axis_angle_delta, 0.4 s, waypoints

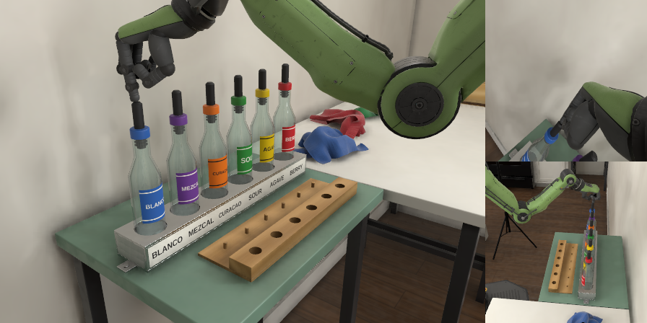R 657 -139 1097, 23 7 -97, 97 -5 22, 0, tips 21 44 81, 17 47 124, 6 43 75, -10 41 67. Base. Camera 330 396 1237, 27 -88 -38, -96 -29 -1

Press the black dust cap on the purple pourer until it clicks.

position: -0.8 -1.7 2.5; rotation: 0.19 0.58 0.79 0.3; thumb: 0.1 0.1 0.1; index: 0.0 0.0 0.0; middle: 0.0 0.0 0.1; ring: 0.0 0.0 0.0
base: 0.0 0.0 0.0
